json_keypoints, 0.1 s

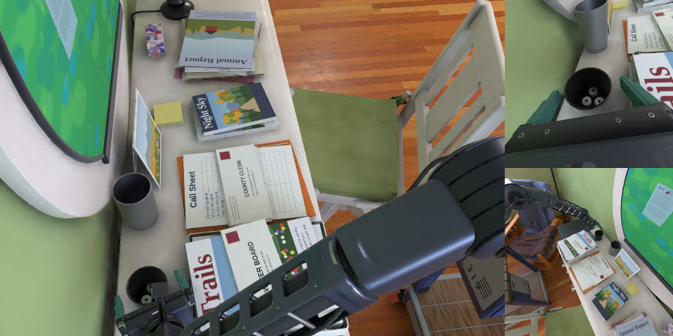R 1090 -63 61, 29 -81 -52, -94 -34 0, 110. Camera 933 286 897, -7 -59 -80, -99 12 0
{"arm": {"points": [1055.3, 33.3, 123.3, 1151.1, -41.6, 61.4, 1028.9, -85.3, 61.2]}}

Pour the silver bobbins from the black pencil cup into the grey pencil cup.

{"arm": {"points": [1058.3, 25.3, 111.5, 1154.1, -49.5, 49.6, 1032.0, -93.2, 49.4]}}
